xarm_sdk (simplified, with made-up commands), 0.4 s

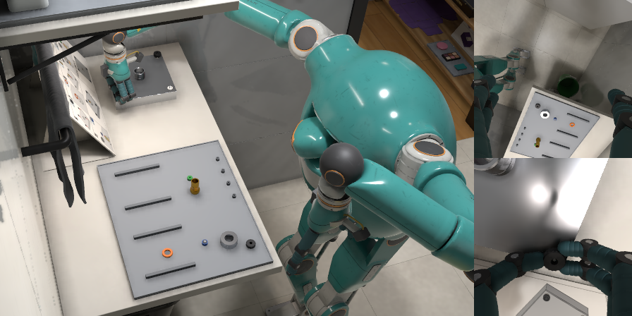R 476 -520 34, -1 0 -100, -24 97 0, 12, tips 0 -16 129, 12 13 130, -12 13 130. L 339 320 320, -1 0 -100, 96 26 -1, 126, tips 0 75 145, 12 -74 147, -12 -74 147. Base. Camera 849 885 1350, -33 -59 -74, -90 42 6
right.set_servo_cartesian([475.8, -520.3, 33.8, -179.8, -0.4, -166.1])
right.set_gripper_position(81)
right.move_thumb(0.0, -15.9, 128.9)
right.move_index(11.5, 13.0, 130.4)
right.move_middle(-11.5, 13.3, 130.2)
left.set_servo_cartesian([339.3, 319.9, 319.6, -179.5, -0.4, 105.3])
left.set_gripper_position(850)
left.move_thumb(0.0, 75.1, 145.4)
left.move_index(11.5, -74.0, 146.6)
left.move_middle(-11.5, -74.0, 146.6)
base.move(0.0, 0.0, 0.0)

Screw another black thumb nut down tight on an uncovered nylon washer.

right.set_servo_cartesian([473.9, -520.2, 33.7, -179.6, -0.2, -222.0])
right.set_gripper_position(0)
right.move_thumb(0.0, -10.0, 125.3)
right.move_index(11.5, 7.9, 127.8)
right.move_middle(-11.5, 6.7, 127.0)
left.set_servo_cartesian([339.2, 319.8, 319.4, -179.4, -0.4, 105.3])
base.move(-0.3, -0.2, 0.0)
